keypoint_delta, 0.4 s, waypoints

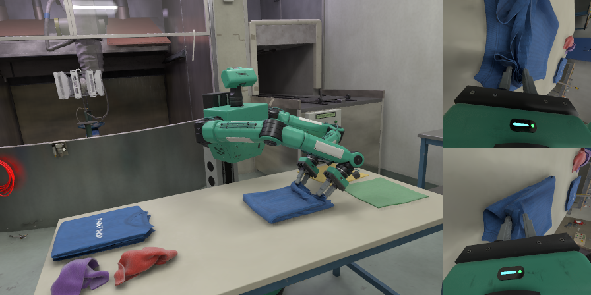R 394 533 1195, -71 67 -22, -62 -74 -25, 26. L 336 531 1343, -57 64 -52, -62 -74 -24, 24. Base. Camera 1383, -2 23 97, 100 7 0

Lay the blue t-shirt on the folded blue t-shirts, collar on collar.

R520458507537525515526538510 L522460514522533510532522514
